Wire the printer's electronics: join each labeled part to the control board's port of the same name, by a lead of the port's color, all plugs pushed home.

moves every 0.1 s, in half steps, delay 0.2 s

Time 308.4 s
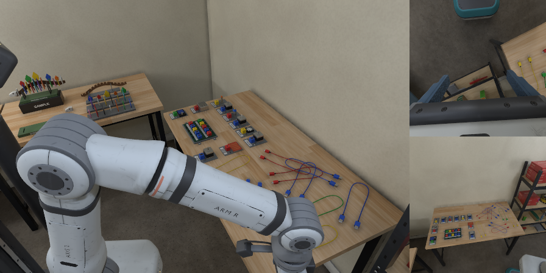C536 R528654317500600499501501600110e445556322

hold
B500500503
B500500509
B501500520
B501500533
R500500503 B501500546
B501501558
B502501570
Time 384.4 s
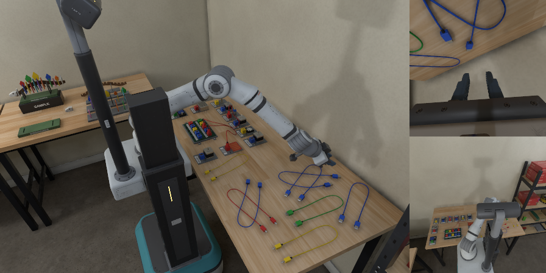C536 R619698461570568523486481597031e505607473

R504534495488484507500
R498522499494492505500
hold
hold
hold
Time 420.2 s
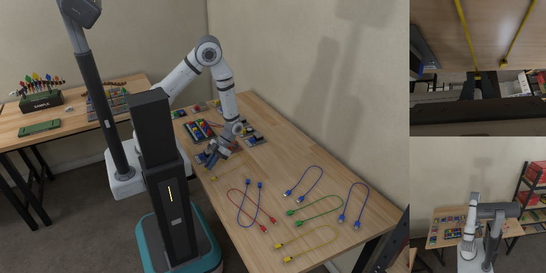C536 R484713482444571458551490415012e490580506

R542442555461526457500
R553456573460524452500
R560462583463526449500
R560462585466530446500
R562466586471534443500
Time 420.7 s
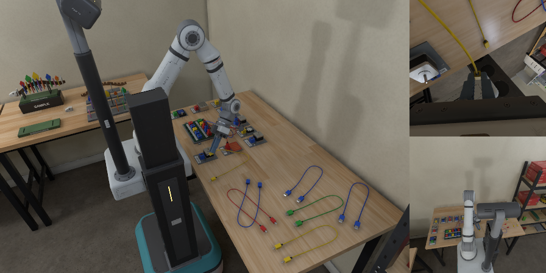C536 R494698495461574445518447417012e477571518

R563472588476534442500
R563480590478536443500
R561486589480538442500
R559490587484540443500
R558490584488540442500
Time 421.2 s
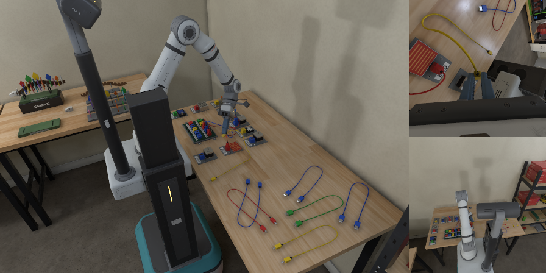C536 R510690517480574436463434435012e473573531

R559490583490542443500
R556492584492542443500
R555496581496542444500
R553502579495542446500
R547514571496540451500
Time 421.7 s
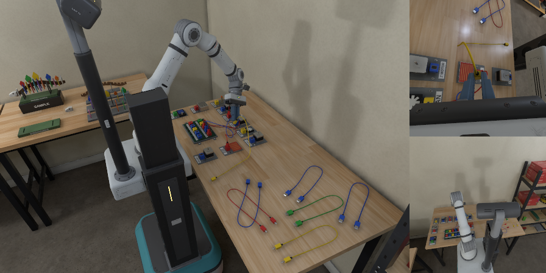C536 R525688539494574433416461464012e476579542

R540530562494538456500
R524540539494532465500
R513546519493526475500
R505540504493516488500
R502532501497508495500
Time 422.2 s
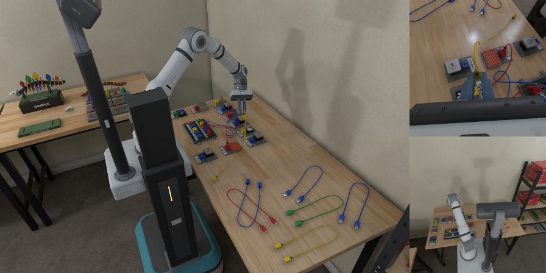C536 R535694554500571430400496496012e482592553

R498518499
R498506499
hold
hold
R503510511
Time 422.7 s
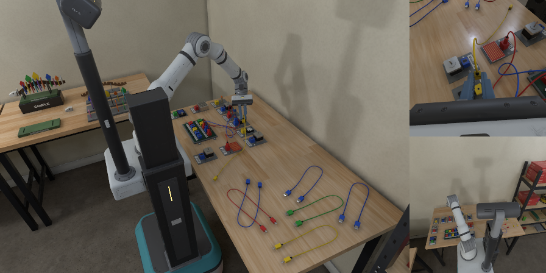C536 R536700555499570429400500501012e484595554

R506522523
R504534522
R500540513
R499536504
R500530500502498501500
R502522501
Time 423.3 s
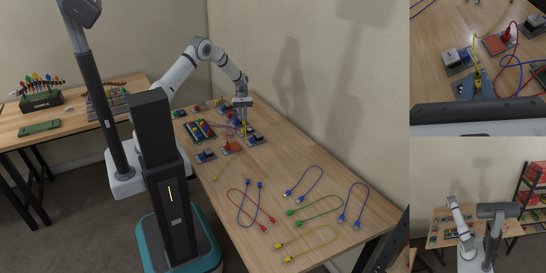C536 R536706558499570429400500501012e486600557

R501516498
R500514500
R500512500
R500510500
hold
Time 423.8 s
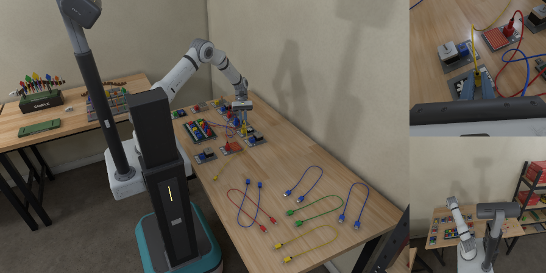C536 R536712559500570429400500500012e487604559

hold
R500512500
R500518500
R500524500
R500528500
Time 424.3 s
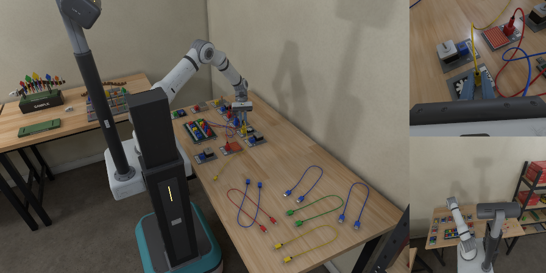C536 R536713559500570428400500500012e488605559

R500524500
hold
hold
R500512500
R500504500504500501510
R500502500504500501509
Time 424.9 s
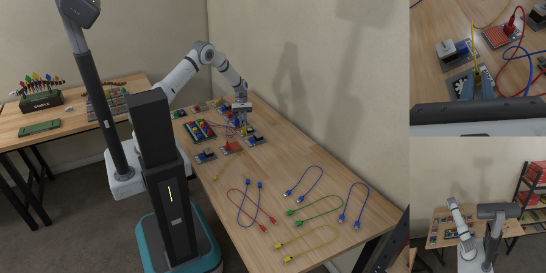C536 R536714559500569428400500501012e488606560

hold
R501498498
R500494500
R500480506
R500462515502498501506
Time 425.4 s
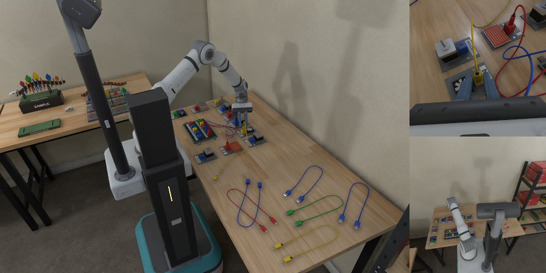C536 R536714558499570429400500500021e488605559

R499442523505488506500
R499428523507476511500
R492426506507466519500
R482434482506458527500
R473452450504452537500
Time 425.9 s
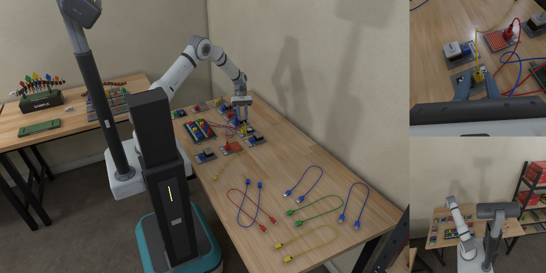C536 R536701563504573432401495489027e481595556

R465468422499450546500
R458484404497448551500
R455494399498448554500
R452496396500446554500
R453496394500446554500
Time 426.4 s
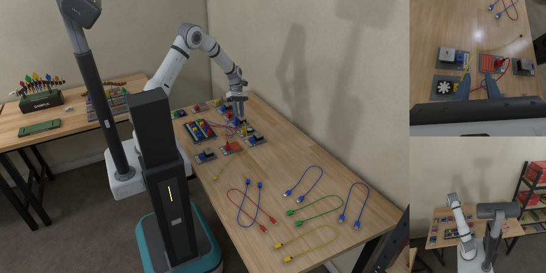C536 R528692546505576435423461449027e474579543

R450498389503446557500
R449500386505446558500
R446500381510444557500
R443502378512444556500
R442512376516448557500
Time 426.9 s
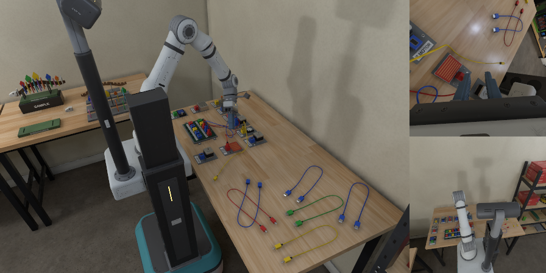C536 R515692517497578438482438423027e469569527

R443524378519450556500
R446538383523452555500
R444546387525454554500
R450546395525460547500
R455542407526464539500
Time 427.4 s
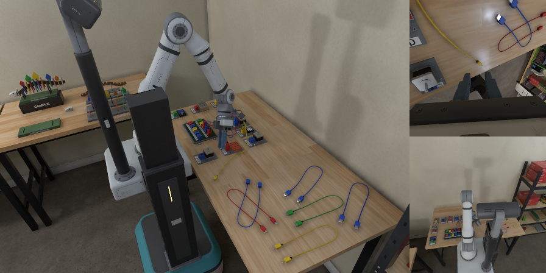C536 R499698486483583448546460421027e470566508

R465542429524470530500
R475544451520474525500
R489542474515478519500
R495536490510482514500
R499522498
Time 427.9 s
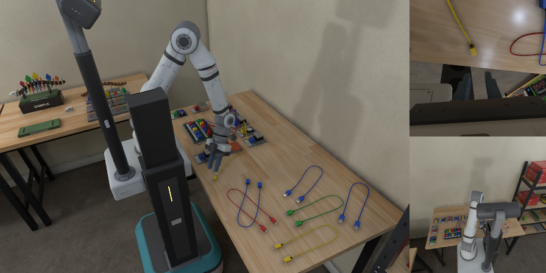C536 R490709467470586459574494433027e479572494

hold
hold
R500498500500500500500
hold
hold
R510508516489492507500
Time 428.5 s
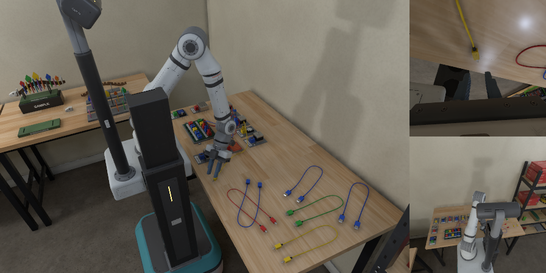C536 R490713466469586460578500438027e482574493

R519518527479486514500
R522530532471486520500
R514534521471488520500
R505532510481492513500
R502526501492496506500
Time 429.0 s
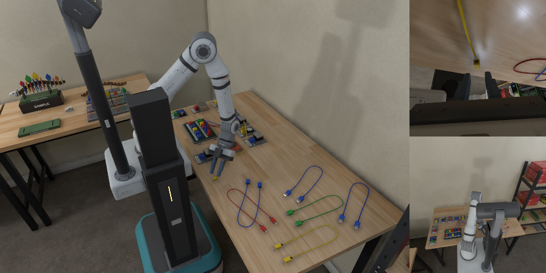C536 R493718471463573443584500445027e494585504

R499514498
hold
hold
R498500499500500500473
hold
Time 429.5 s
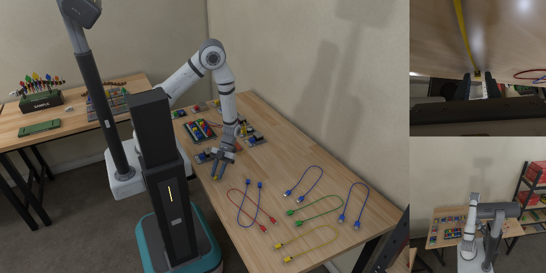C536 R494722471462570440585500447027e498589506

R500500500
hold
hold
hold
hold
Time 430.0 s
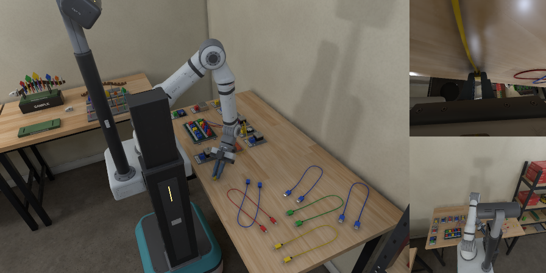C536 R493722471462570440585500447011e498590506

hold
R500482500501502498500
R499460502498504493500
R500440506492512479500
R500432515484520464500
R497434537481518459500
R493446563481510459500
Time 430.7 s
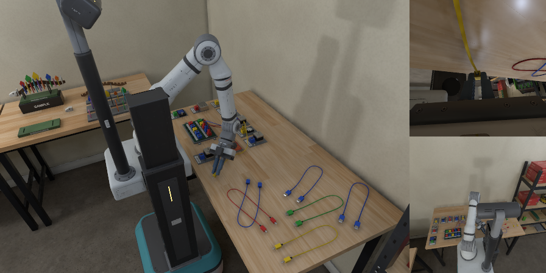C536 R494713472466572439581489442011e489579507

R489466591482502457500
R488480609483498453500
R486482621489496447500
R487476626497496441500
R486470628508498433500
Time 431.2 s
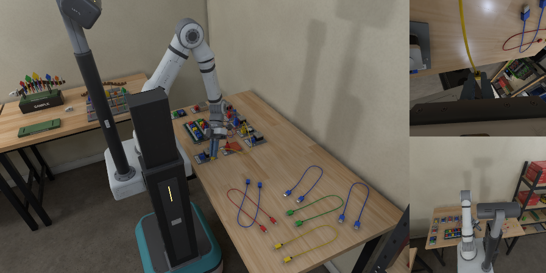C536 R492703489488570430567454442011e476572523

R488466630517500432500
R487464632529504433500
R487466632538508436500
R485468631545512441500
R485472631550514444500
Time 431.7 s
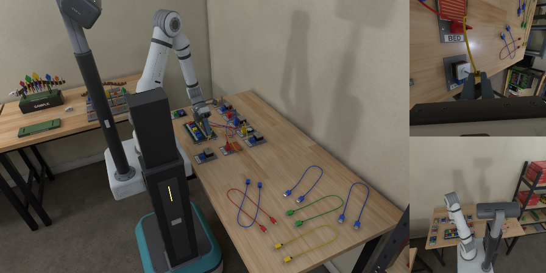C536 R488694526534571438528430435011e448564540

R485478633555520450500
R485484633558522455500
R484490629557526463500
R483496618554526468500
R486512596545524476500
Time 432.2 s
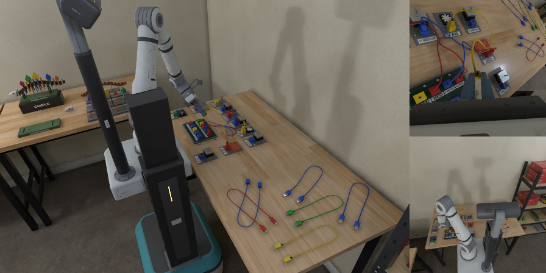C536 R484688559560571464488463408011e435563544

R491528572534522483500
R495542543522520488500
R499548518513520491500
R499546504506512494500
R500536500502506499500
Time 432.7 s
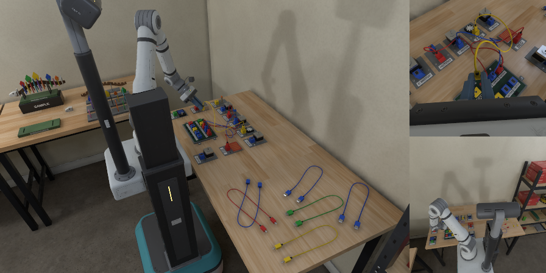C536 R481694579566570473465497406011e433570557

R500518500
hold
R500500500
hold
R498502499
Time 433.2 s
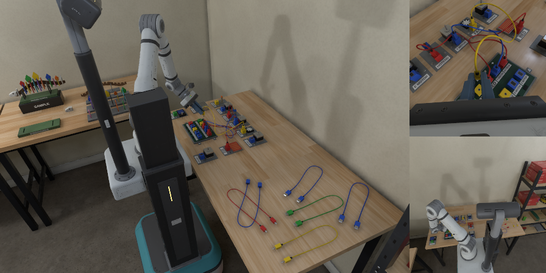C536 R481700579566570471461499408011e434573562

R488510507501500498500
R478520512
R480532511501498498500
R488540505
R496538501
R499532502
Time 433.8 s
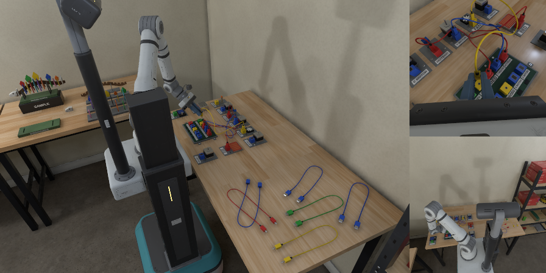C536 R478705581567569472461500408011e433578568

R500522500
R500516500
R500512500
R500512500
hold
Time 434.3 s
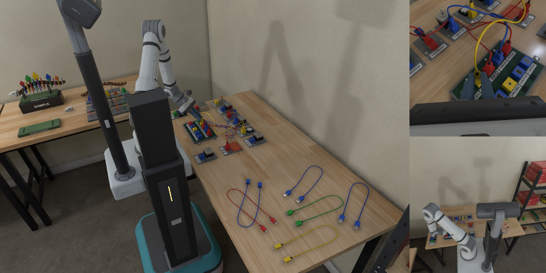C536 R477712581567569472462500408011e433582572

hold
hold
R500510500
R500518500
R500524500
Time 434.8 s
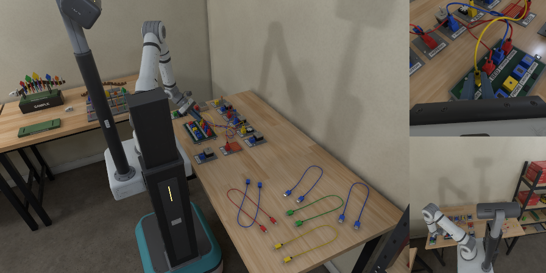C536 R477713581567569472461501408011e433583573

R500526500
R500524500
hold
hold
R500510500
R500502500500500506510
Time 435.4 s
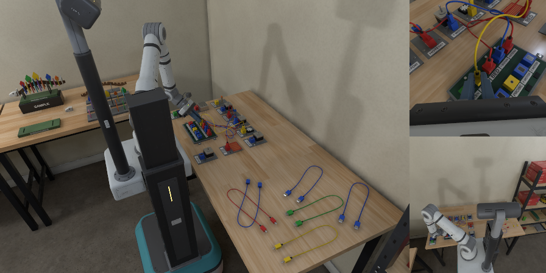C536 R477714581569567472462501408011e433585575

R500502500501500504509
hold
hold
R500500500
hold
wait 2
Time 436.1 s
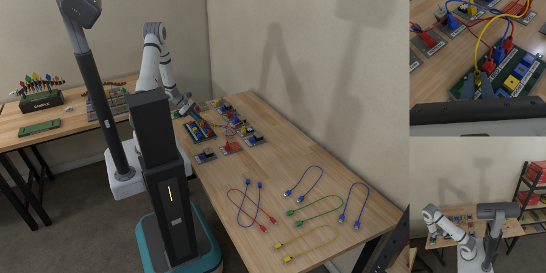C536 R477714581567568472462500408011e433585574

R500498500
R493486504
R483468507499500502511
R477446508497494503500
R479434502491488503500
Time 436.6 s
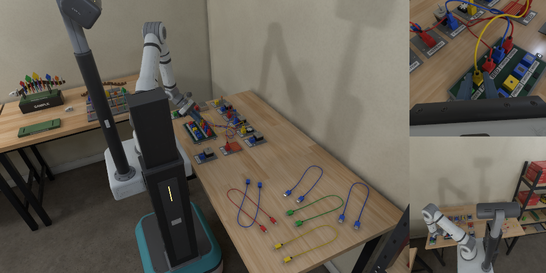C536 R477713582567569472462500408020e432582572

R491430487484484506500
R509436471477482508500
R535446446467486513500
R553458422459490517500
R569472404451494523500
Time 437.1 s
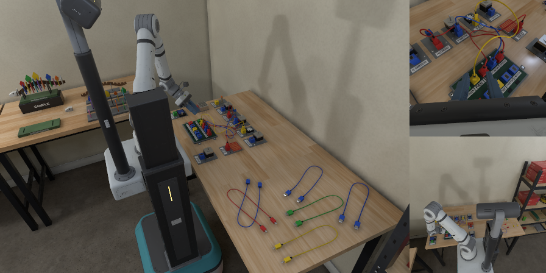C536 R475696578567569471473486405031e431570558

R574482393447496530500
R575488389447498536500
R575492391452502542500
R575494391458504548500
R575498391463506552500
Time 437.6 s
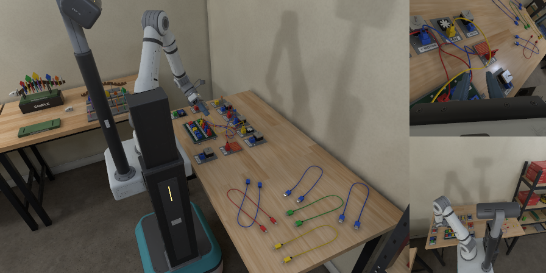C536 R492690552551566444487442420031e447568549

R573500390471506554500
R572500392477506554500
R574498395486506554500
R573498397492504554500
R574494399498502554500
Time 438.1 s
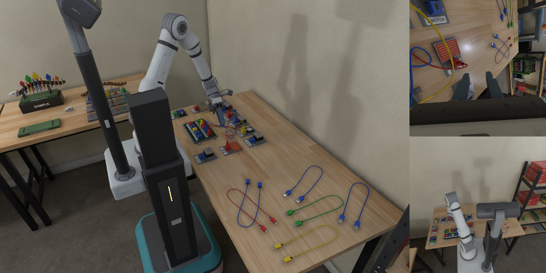C536 R511690524516564425517423438031e468572538

R576488400505500552500
R576484400513496548500
R576484400516494544500
R576484402519490541500
R577484404521486540500
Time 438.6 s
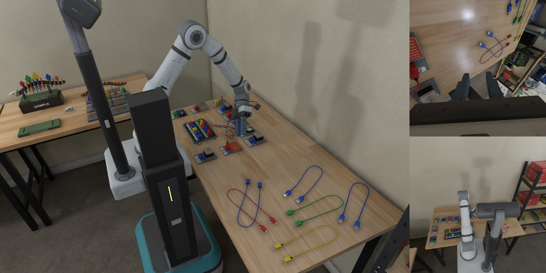C536 R530687498485567427549441435031e484577521

R573484411525484535500
R567486418524484530500
R556490431520484523500
R547492443518484518500
R536492457513486512500
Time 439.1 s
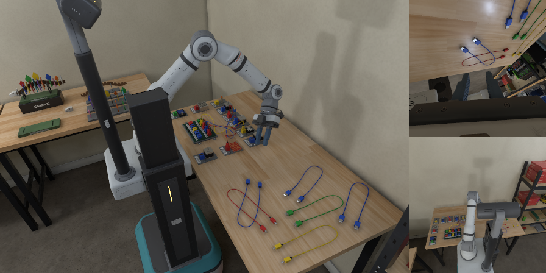C536 R548683475470573439570474434031e493584506

R527494466510490509500
R516496482
hold
R500498500500500500500
hold
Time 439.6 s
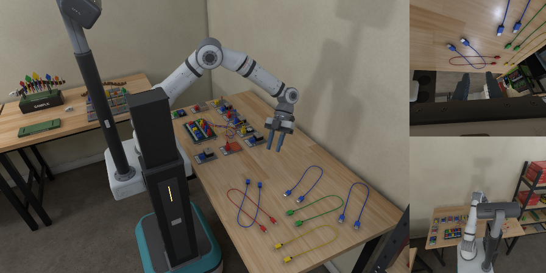C536 R555682466468576444577487438031e496587501

hold
hold
R499500502 B494500500
B485500500
B475500500
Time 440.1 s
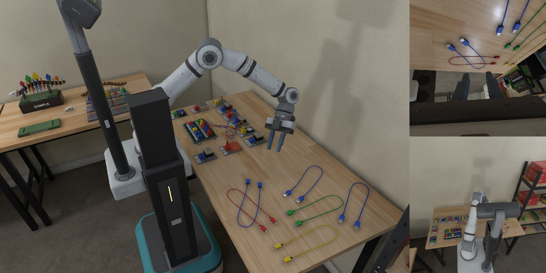C536 R555682466468576444577487438031e497587500

B467500500
B461500500
B458500500
B459500500
B464500500
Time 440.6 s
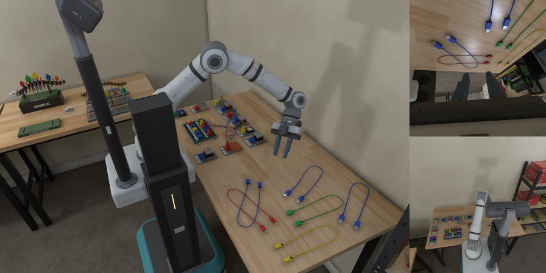C536 R561682452468576444577487438031e503587484

B472500500
B482500500
hold
hold
hold
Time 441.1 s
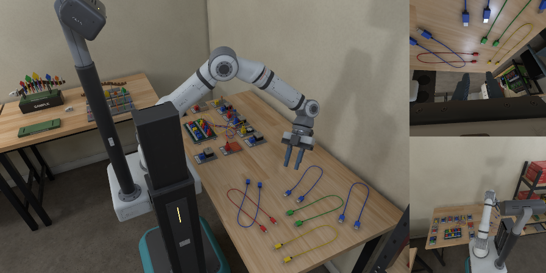C536 R567682438468576444577487438031e508587473

hold
R500484500501500498500
R499474502504498495500
R499494502507498496500
R500532500509496498500
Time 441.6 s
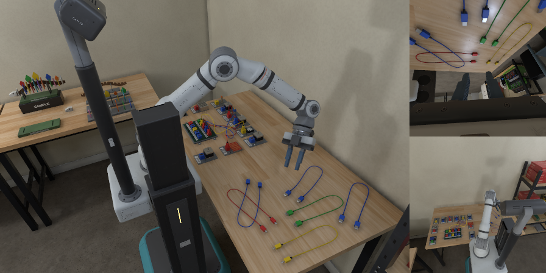C536 R567680438469577444577486438031e506585473

R501570502511496503500
R499590504515496505500
R499596502516496503500
R499592502514496502500
R499580504512496502500
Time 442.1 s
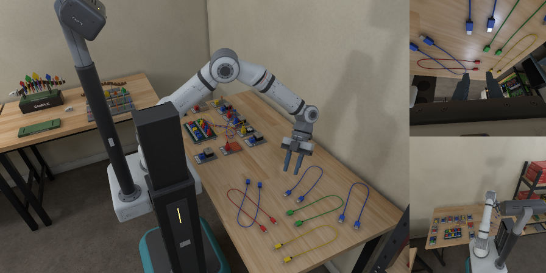C536 R567691439470581450579492439031e510589471

R499566504511498499500
R499550502509498498500
R500536500
R502518501
R500506500
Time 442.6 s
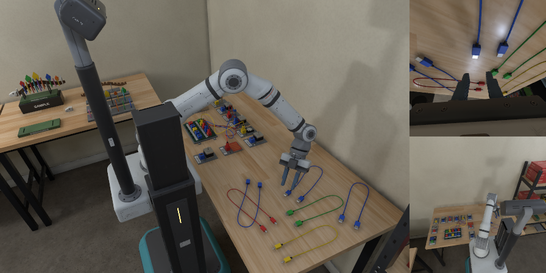C536 R567711439470586458581499441031e516598469

hold
hold
hold
hold
R510508514491512510500
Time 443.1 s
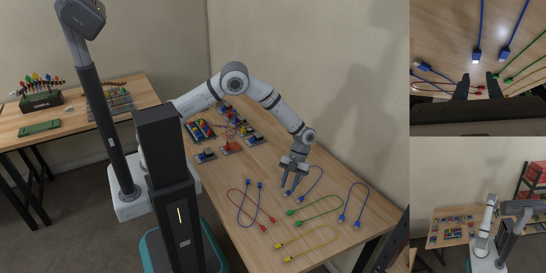C536 R567713439470586458581499441031e517599469

R522518525482524519500
R523532528473532525500
R515534519474532523500
R503532509483520516500
R499526504492508506469
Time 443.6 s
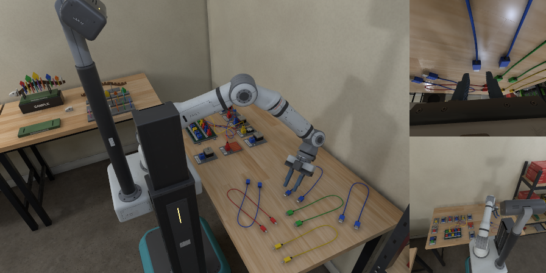C536 R571718444450573454568500426031e526619473

R498512499
R499504498
hold
hold
hold
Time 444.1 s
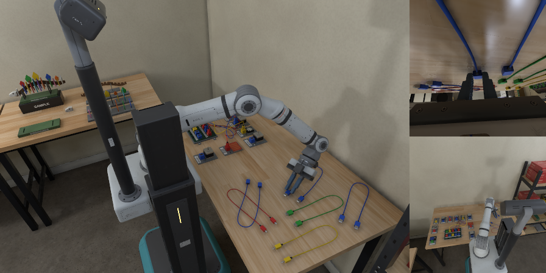C536 R571721444446570453565499424016e528624473

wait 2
R500482500
R499460502497504497500
R493442508490514486500
R484436518481524480500
R464444537475528478500
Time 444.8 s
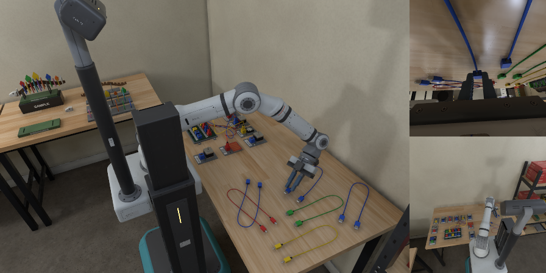C536 R570714445447571453562494422016e526618473

R443460556470528481500
R424472577464530481500
R412478590461532478500
R406480595460530473500
R404480596459528469500
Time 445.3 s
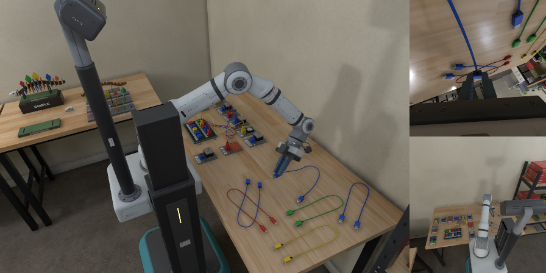C536 R555704460448567447536461415016e518602484

R406480597460526465500
R406480597461524463500
R409474594463520457500
R413466593466518452500
R415462593472516448500
